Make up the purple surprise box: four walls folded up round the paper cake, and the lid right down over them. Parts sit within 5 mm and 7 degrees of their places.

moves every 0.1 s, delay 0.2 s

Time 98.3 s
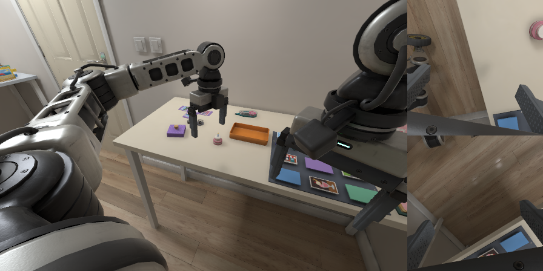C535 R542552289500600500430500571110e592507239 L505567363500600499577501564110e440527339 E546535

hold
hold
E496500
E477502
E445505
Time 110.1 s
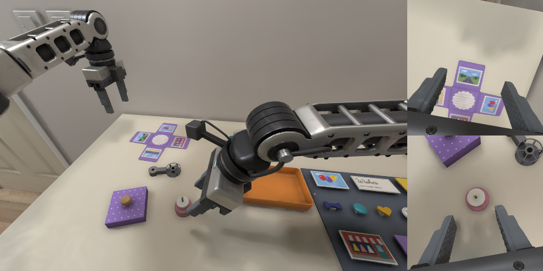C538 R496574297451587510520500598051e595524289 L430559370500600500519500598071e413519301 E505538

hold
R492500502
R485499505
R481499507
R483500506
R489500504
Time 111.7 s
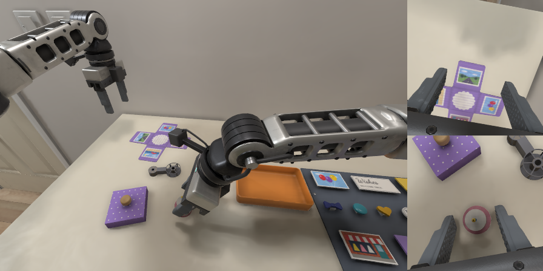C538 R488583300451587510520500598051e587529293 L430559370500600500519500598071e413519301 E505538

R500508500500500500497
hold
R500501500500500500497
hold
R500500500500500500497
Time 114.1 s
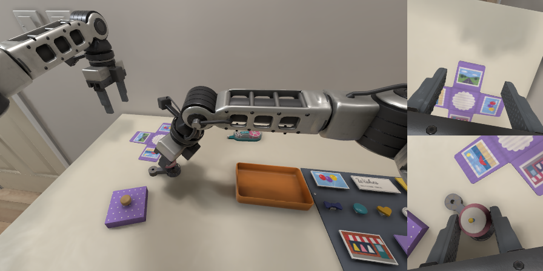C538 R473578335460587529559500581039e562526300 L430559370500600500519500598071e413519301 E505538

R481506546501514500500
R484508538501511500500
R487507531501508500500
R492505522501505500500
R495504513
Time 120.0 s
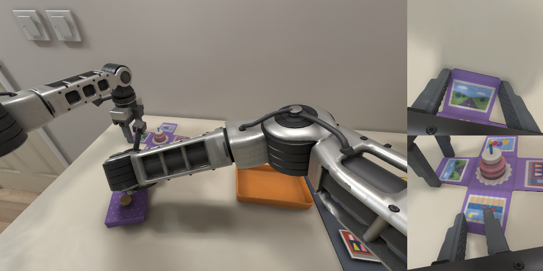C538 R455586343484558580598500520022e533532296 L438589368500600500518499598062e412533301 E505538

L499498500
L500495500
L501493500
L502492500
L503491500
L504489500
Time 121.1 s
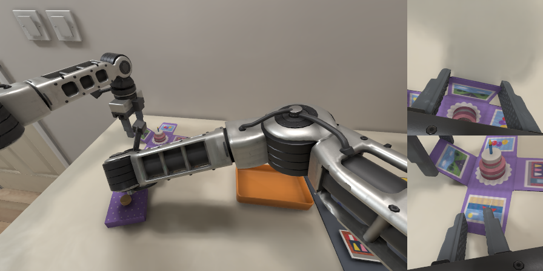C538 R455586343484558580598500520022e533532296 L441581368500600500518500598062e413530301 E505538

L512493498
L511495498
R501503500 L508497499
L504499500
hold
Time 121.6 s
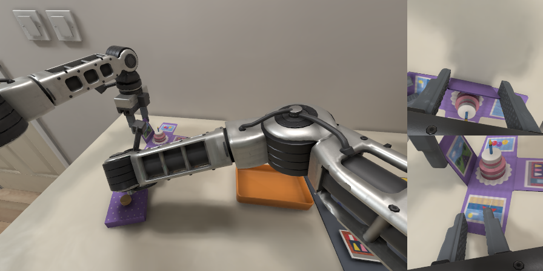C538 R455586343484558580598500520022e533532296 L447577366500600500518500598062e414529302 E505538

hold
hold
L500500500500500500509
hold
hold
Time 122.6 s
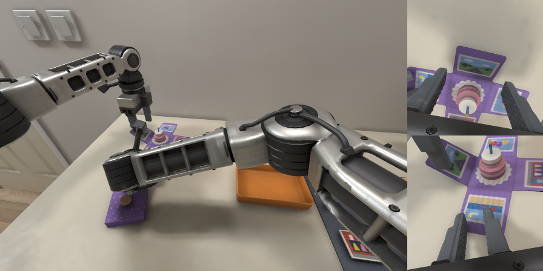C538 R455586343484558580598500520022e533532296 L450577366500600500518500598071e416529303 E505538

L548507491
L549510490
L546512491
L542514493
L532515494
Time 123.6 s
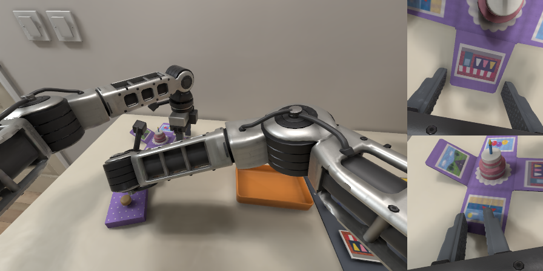C538 R455587343484558580598500520022e533532296 L484589360500600500518500598071e434535308 E505538

L499501500
L499501500500500500488
hold
hold
hold
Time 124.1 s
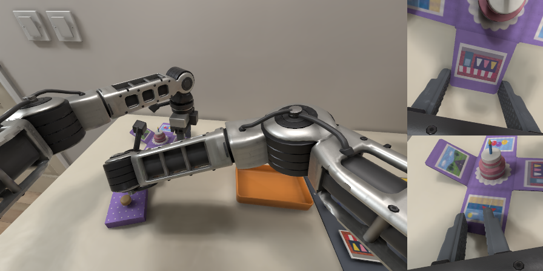C538 R455587343484558580598500520022e533532296 L484589360500600500518500598062e434535308 E505538

L499501501500500501500
L499500501501500504500
L500500501501500508505
L500500500501500506500
hold
hold
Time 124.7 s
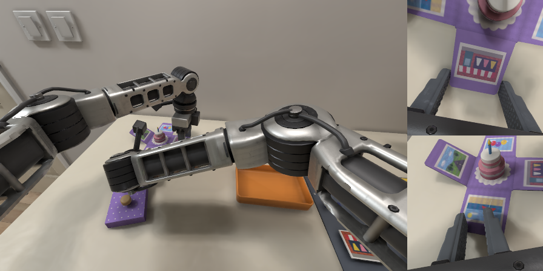C538 R455587343484558580598500520022e533532296 L484589360492600501518500598067e437534308 E505538

hold
L500501501499500496500
L500501501499500492493e488500498
L500501500499500494500
hold
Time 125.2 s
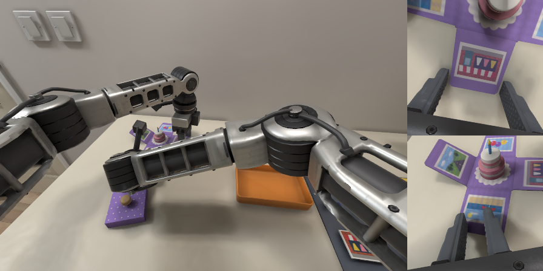C538 R455587343484558580598500520022e533532296 L484589360498600501518500598062e434534308 E505538

L500499500
L500497500
L499494500
L499492500
L498491501
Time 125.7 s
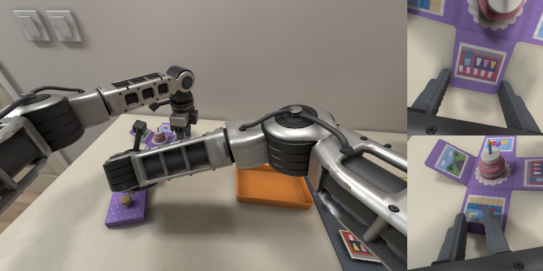C538 R455586343484558580598500520022e533532296 L484587360500600500518500598062e434533308 E505538

L497490501
L495489501
L493488502
L492489502
L491491502
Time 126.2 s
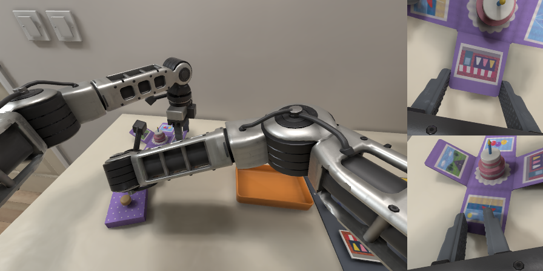C538 R455586343484558580598500520022e533532296 L482582360500600500518500598062e432531308 E505538

L490492502
L488493502
L488495502
L489497502
L494499502
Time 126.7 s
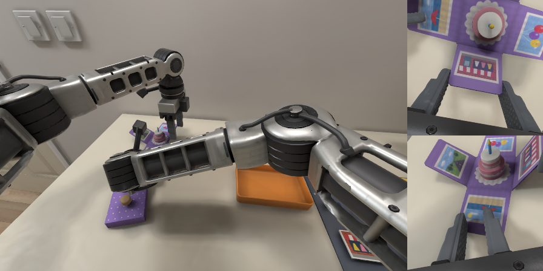C538 R455587343484558580598500520022e533532296 L476577361500600500518500598062e429529307 E505538

L498500501
hold
hold
L500501500500500500509
hold
hold
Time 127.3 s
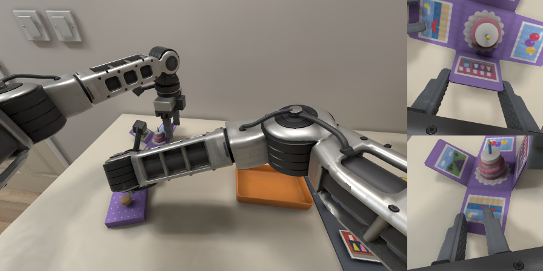C538 R455586343484558580598500520022e533532296 L474577361500600500518500598066e428529307 E505538

hold
L500498501500503500469
L501495500500509500500
L503494500500520500500
L505497499500533500500
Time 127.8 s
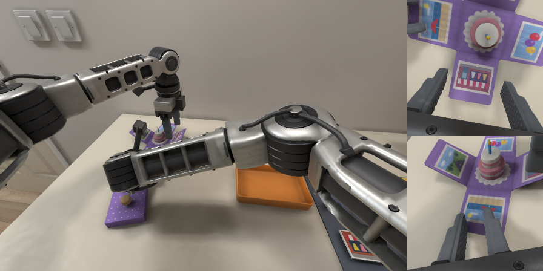C538 R455586343484558580598500520022e533532296 L474577362500600500521500598041e428528307 E505538

L505500499500541500500
L506501499500545500500e503497501
L506501499499545500500e504497501
L506500499500545500500e504498501
L505501499500545500500e503500501
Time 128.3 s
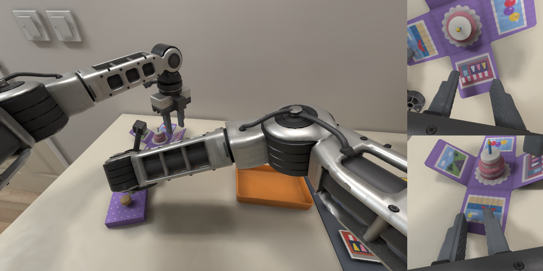C538 R455587343484558580598500520022e533533296 L477576361500600500578500563040e430528307 E505538

L506500500500545500500e505499501
L505500500500539500500e505499501
L504500500500528500500e502499500
L502500500500517500500
hold
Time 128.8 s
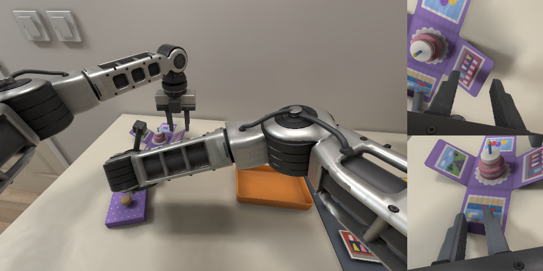C538 R455586343484558580598500520022e533532296 L480575361500600500600500492040e432527308 E505538

L500501500
hold
hold
hold
L499510500
L498518500
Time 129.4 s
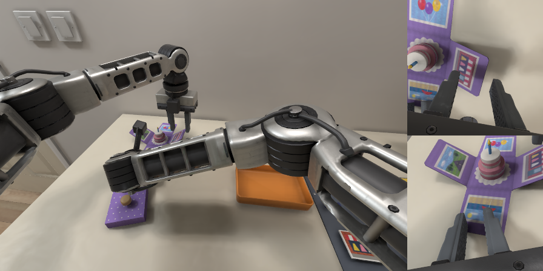C538 R455587343484558580598500520022e533532296 L481576360500600500598500482040e432527308 E505538

L498519500
L498512500
L494501501
L490492502
L488488503
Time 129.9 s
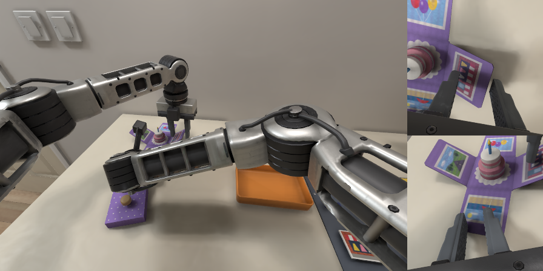C538 R455587343484558580598500520022e533532296 L480582360500600500598500482040e430531307 E505538

L488488503
L487489503
L486491503500500500525
L479494504
L472496505500500500533
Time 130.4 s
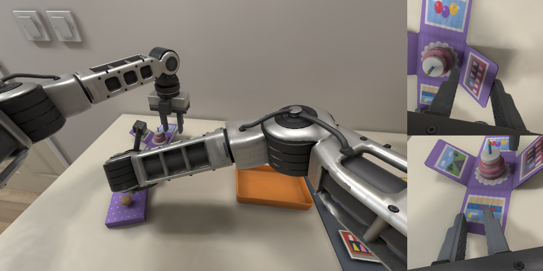C538 R455587343484558580598500520022e533532296 L473576362500600500598500482042e426528307 E505538

L469498506
Re499501500 L469500507500500500519e485496495
L470502507500500499500
L472502506499500497500
L478505504498500492500
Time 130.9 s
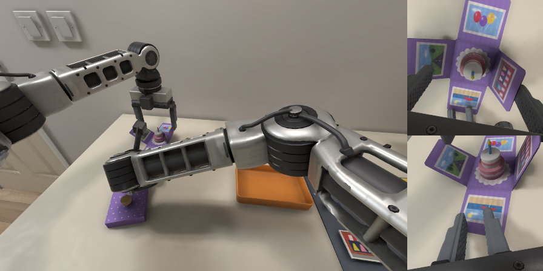C538 R455587343484558580598500520022e533532296 L458575364500600500598500482109e418527304 E505538

L485506503498500489500
L492508502497500485500
L498508501497500484500
L503505500
L507501498500500499500
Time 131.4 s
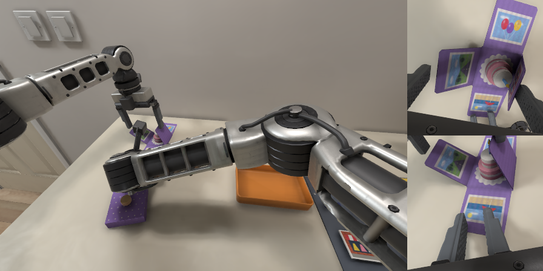C538 R455587343484558580598500520022e533532296 L449578366520598496596480482109e412531301 E505538

L511497498501500507500
L513494498502500513493
L514493498503500514500
L513494498503500512482
L510496498502500509500
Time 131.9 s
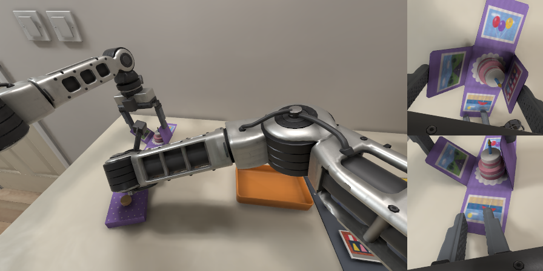C538 R455587343484558580598500520022e533532296 L454577365512599498598487482102e416529303 E505538

L509498498501500506490
L509499498500500503490
L509500499500500501497
L505505500
L502511500
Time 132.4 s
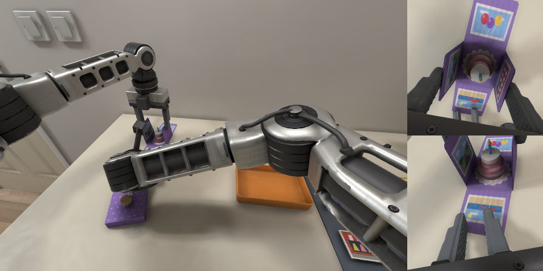C538 R455587343484558580598500520022e533532296 L460575364500600500598500482075e420528305 E505538

L500520500e499505500
L499526500
L499526500
L500522500
L500515501
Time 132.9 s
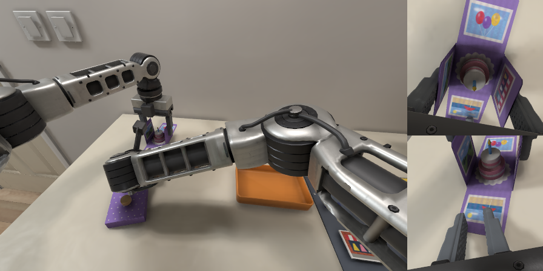C538 R455587343484558580598500520022e533532296 L461584364500600500598500482075e420531304 E505538

L500507501
L500503500
hold
hold
L500501500499500500497
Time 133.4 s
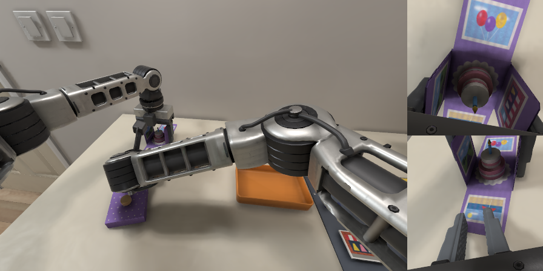C538 R455587343484558580598500520022e533532296 L461589364500600500598500482075e420533304 E505538

L500501500499500500496
hold
L500501500500500500497
hold
L500501500500500500496
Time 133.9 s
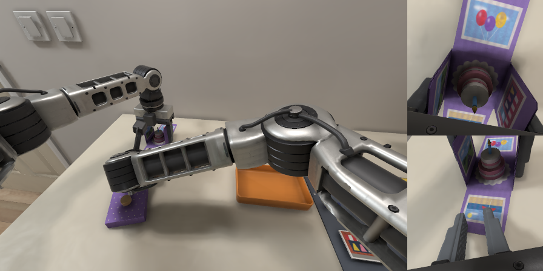C538 R455587343484558580598500520022e533532296 L461589364500600500598500482071e420533304 E505538

L500501500500500500508
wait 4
R500498500
R502493500499499500500
R508486499500495500500
R517482497501490501500
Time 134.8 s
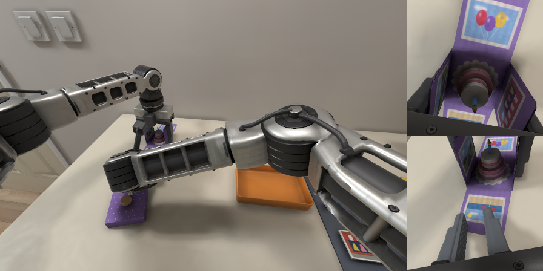C538 R455586343484559579598500520022e534531296 L461589364500600500598500482071e420533304 E505538

R527482495502483502500
R534485494503478503540
R532489497503475503540 L500499500
R524492503503474503540 L500497500
R516496511503475503540e543494493 L500493501
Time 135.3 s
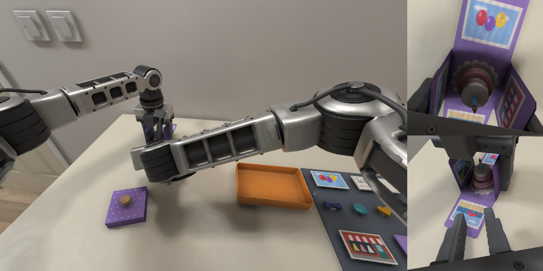C538 R468578340460555574589502546054e561524300 L461589364500600500598500482071e420533304 E505538

R511499515503475503531e531497493 L500489500
R508501517502475503500e522498494 L500486500
R508501517502475503500e511492496 L500484500
R506500518503475503500 L500483501
R505500519503477504500e479478503 L500484500
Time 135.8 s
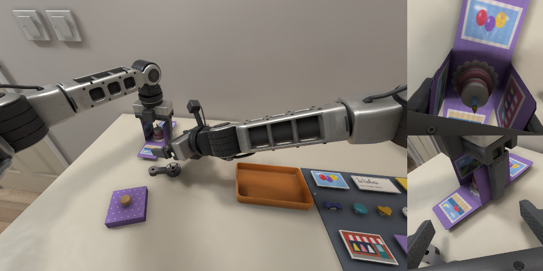C538 R475576347428549550558503581110e577521296 L461583364500600500598500482071e420530304 E505538

R501504520503480503500e470490506 L500485500
R496507521502483503500 L500487500
R490511518501487501500 L500491500
R485510516501491501500 L500495500
R481505511
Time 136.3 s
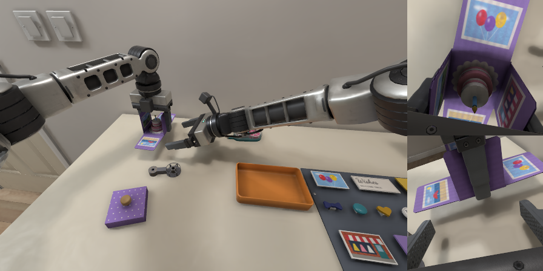C538 R476579358412543522524501597110e562519299 L461576364500600500598500482071e420527305 E505538

R480503508500499500500
R483501505 L500502500
R488501503 L500504500
R494500501 L500505500
L500504500
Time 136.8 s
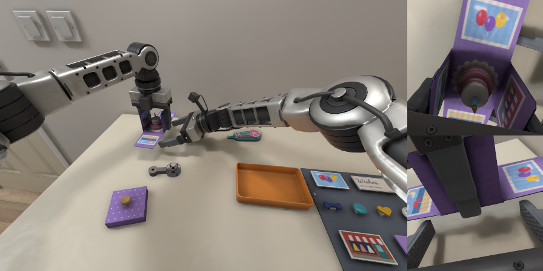C538 R467581363411543516518500598110e550525300 L461576364500600500598500482071e420528305 E505538

hold
L500501500
hold
hold
hold
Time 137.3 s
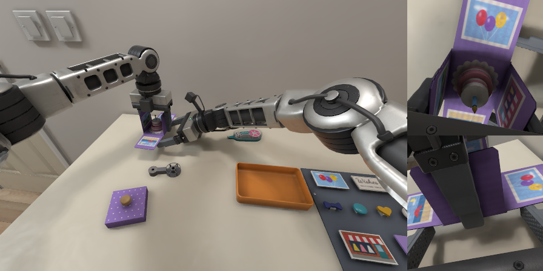C538 R466581363411543517518500598110e550525300 L461577364500600500598500482071e420528305 E505538

L500503500500500500506
L500506500
L500511500
R500499501500500501496 L499515500
L499518500
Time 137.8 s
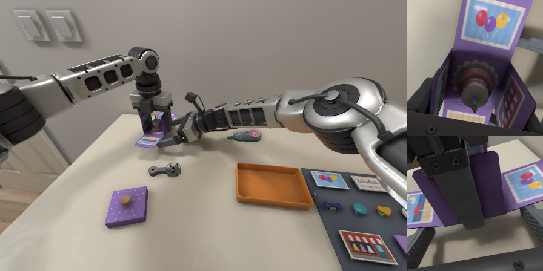C538 R466581363411543517519500598110e550525300 L461578364500600500598500482070e420529304 E505538

R500499500500500500496 L500518500
L501517499
R500499500500500500496 L501514500
R500500500 L500510500
R500500500500500500496 L500506500
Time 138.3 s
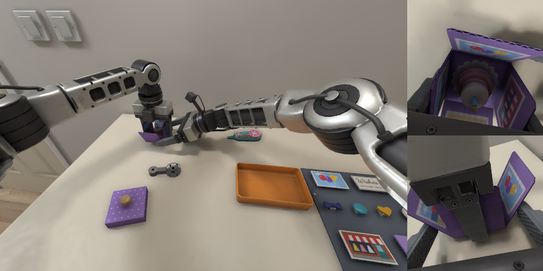C538 R466581363411543517519500598098e550525300 L461587364500600500598500482070e420533304 E505538

hold
R500500500500500500496 L500501500
hold
R500500500500500500496
hold
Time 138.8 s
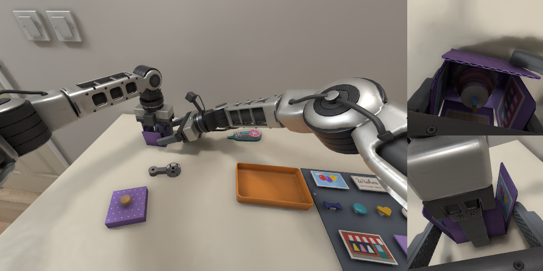C538 R466581363411542517519500598090e550525300 L461589364500600500598500482070e420534304 E505538

R500501500500500500496
hold
R500500500500500500496
R500500500
R500500500500500500496
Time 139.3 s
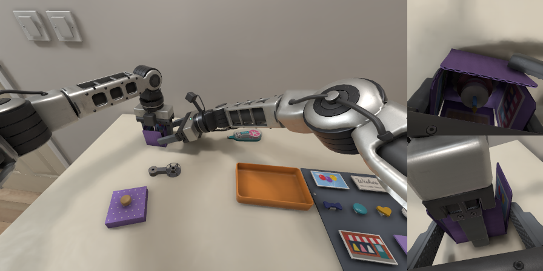C538 R466581363411542517519500598079e550525300 L461589364500600500598500482070e420534304 E505538

hold
R500500500500500500497
hold
hold
hold
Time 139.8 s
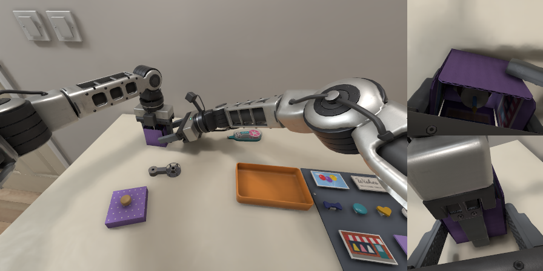C538 R466581363411542517519500598072e550525300 L461589364500600500598500482070e420534304 E505538

L500501500500500500536
hold
hold
hold
L500499500
L500494500500500500497
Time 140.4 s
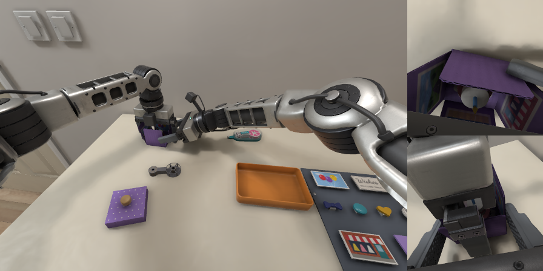C538 R466581363411542517519500598072e550525300 L461589364500600500598500482106e420534304 E505538

L500485501500500500496
L500476501
L500476500500500500503e500486501
L500481499
L500489500
